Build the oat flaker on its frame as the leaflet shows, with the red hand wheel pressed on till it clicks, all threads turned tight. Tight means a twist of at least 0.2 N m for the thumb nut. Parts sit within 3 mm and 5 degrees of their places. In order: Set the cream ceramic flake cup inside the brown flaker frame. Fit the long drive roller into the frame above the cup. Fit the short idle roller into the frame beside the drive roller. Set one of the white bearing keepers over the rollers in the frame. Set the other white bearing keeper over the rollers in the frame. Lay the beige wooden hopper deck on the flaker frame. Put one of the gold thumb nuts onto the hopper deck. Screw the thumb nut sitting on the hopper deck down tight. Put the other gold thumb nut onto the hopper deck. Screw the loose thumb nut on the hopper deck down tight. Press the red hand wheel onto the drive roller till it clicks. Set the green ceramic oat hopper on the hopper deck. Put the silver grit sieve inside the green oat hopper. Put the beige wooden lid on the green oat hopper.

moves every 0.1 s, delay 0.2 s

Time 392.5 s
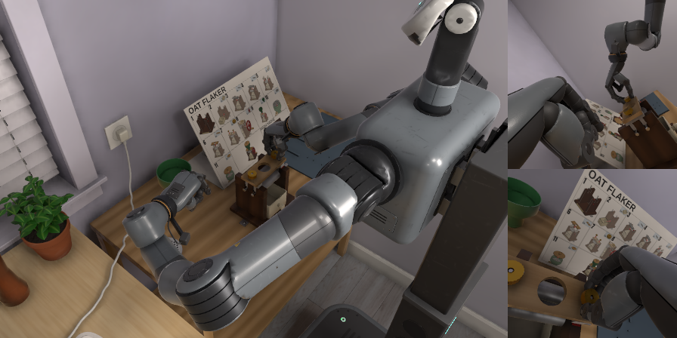C543 R512721501502600500444501583019t516529623i525565625m506565624r486543557e606689519 L462707449533575558463567435000t523456580i524452624m506456575r487460567e478651343

R500500500t500499500i500501500m500502500
Rt500498500i500502500m500502500
Rt500496500i500504500m500504500
hold
Rm500502500r500499503
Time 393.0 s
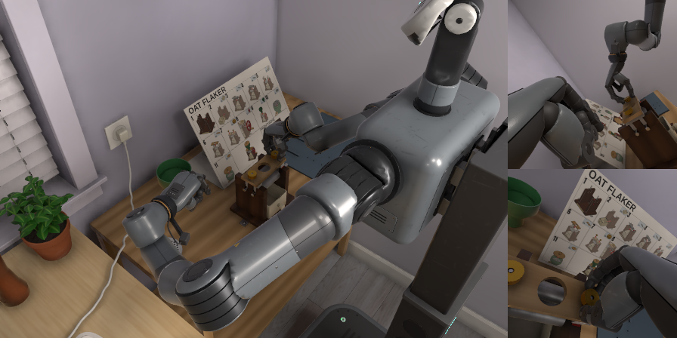C543 R512721501502600500444501583026t516526623i525568624m506568624r486543557e606689519 L462707449533575558463567435000t523456580i524452624m506456575r487460567e478651343

Rt501499500r500499505
Rr500499505
Rr500499506
R500500500500498500500r500499505
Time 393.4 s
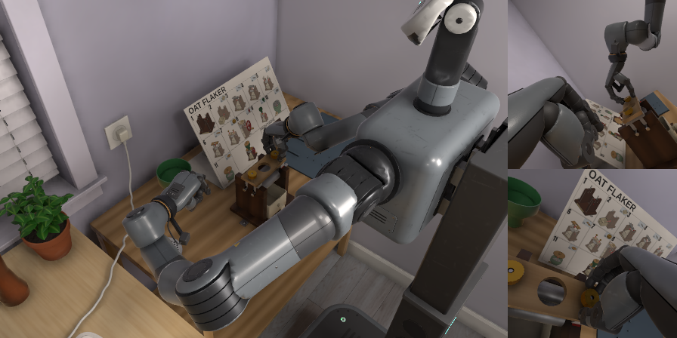C543 R512721501502600500444501583030t516524623i526570625m506570624r487541561e606689519 L462707450533575558463567435000t523456580i524452624m506456575r487460567e478651343

R500500500499480500500r500499504
R501500500499458500500e531472524
R503500501500448500500 L501500501
R503499501499445500500
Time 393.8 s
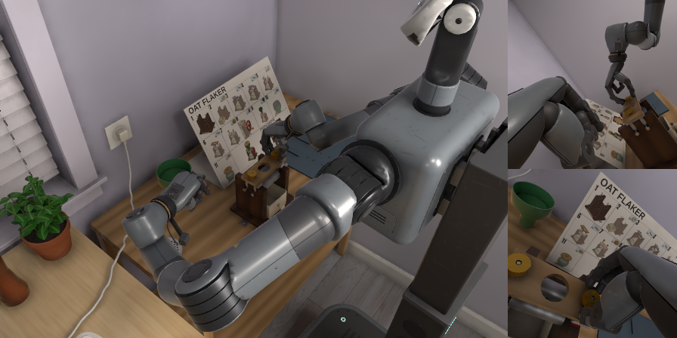C543 R512722501502600500421502562030t517524623i526570625m506570624r487540566e613684524 L462707449533574558463567435000t523456580i524452624m506456575r487460567e478651343

R502499501499445500500
R500499501499445500500
R500500501498448500500 L499500499
R499499502498452501500
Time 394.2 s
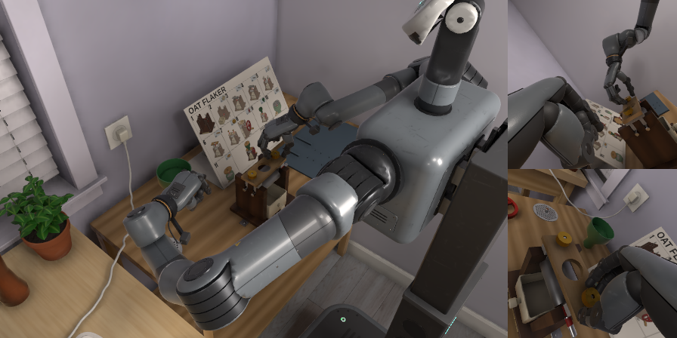C543 R513722501503600501401503484030t517524623i526570625m506570624r487540566e621666534 L462707450533575558463567435000t523456580i524452624m506456575r487460567e478651343

R500499502499454501500
R500498502499454500500
R500498500499451500500
R499499500499448500500
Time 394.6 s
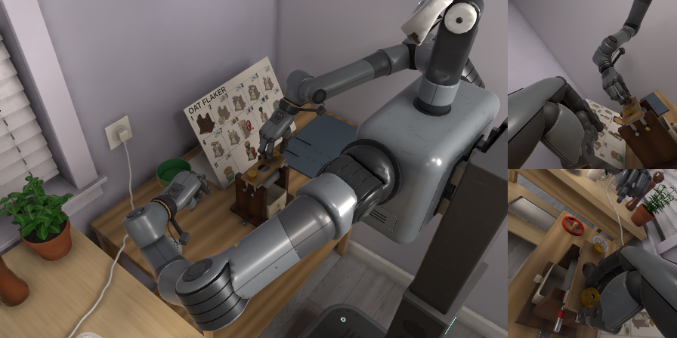C543 R513722502501600501435501424030t517524623i526570625m506570624r487540566e611655538 L462707450533575558463567435000t523456580i524452624m506456575r487460567e478651343

R499499500499446499500
R499499500499445499500
R499499500499444499500t500503500i500497500m500497500
R499499500500445499500t500504500i500495500m500495500
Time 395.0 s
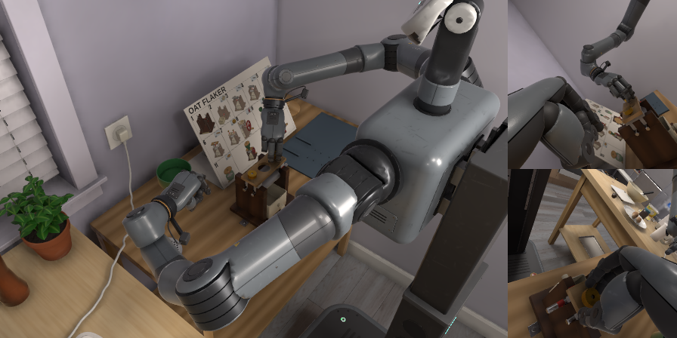C543 R512721502500600500509500400030t517524623i526570625m506570624r487540566e593657536 L462707450533575558463567435000t523456580i524452624m506456575r487460567e478651343

R499499500500452499500e461494485
R500499500500472499500t500503500i500496500m500501500
Rt500503500i500501500m500501500
R501500501500499500500t501506499i500496499m500496499
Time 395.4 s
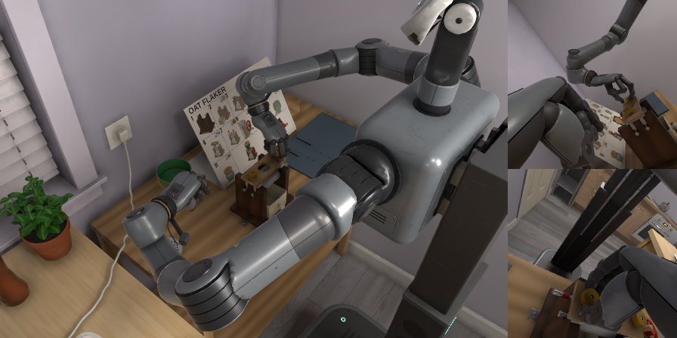C543 R512721502501600499567499426023t517527623i525567625m506567625r487540566e577656530 L462707449533574558463567435000t523456580i524452624m506456575r487460567e478651343

R501500501500506500500t502521493i499488496m500488496r500500497
R501500500501527500500t503523492i499487496m500487495
R502500500501546500500t503525490i499486495m500487494r500500497 L500500500
R502500499500554500500t504528489i499485495m500486494r500500497e546501516
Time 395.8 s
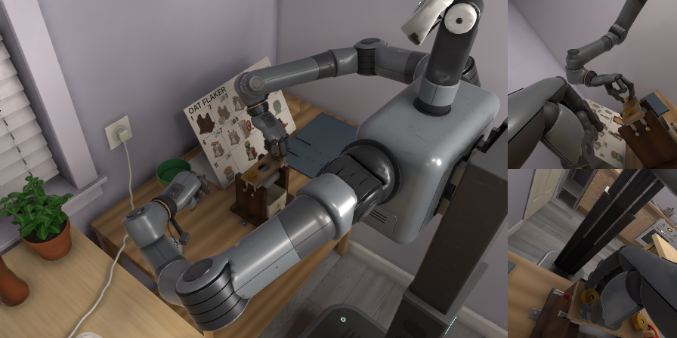C543 R512721502501600500554499416018t516531623i525565624m506565624r487540564e581657532 L462707449533575558463567435000t523456580i524452624m506456575r487460567e478651343

R502500499500555501500t504530487i499484495m500485494r500500497
R501500499500555501500t505532485i499483494m500484493r500500497
R500500499500554500500r500500497e546494508 L500500499
R500500499500550500500t505529487i499484494
